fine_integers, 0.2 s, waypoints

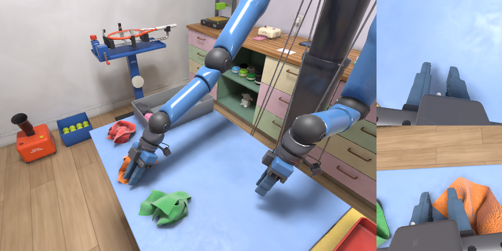R 780 -97 24, 66 9 -74, 13 -99 0, 24. L 466 203 66, 41 -11 -91, -80 -52 -30, 26. Base. Camera 850 402 607, -42 -66 -62, -83 56 -3
77973,-9736,2434,-28821,-1838,-11024,2438,46647,20327,6612,-25708,14795,-6383,2554,0,0,0

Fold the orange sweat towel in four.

77956,-9742,2425,-28823,-1830,-11015,2338,46654,20325,6604,-25708,14795,-6384,2554,-3,-4,1
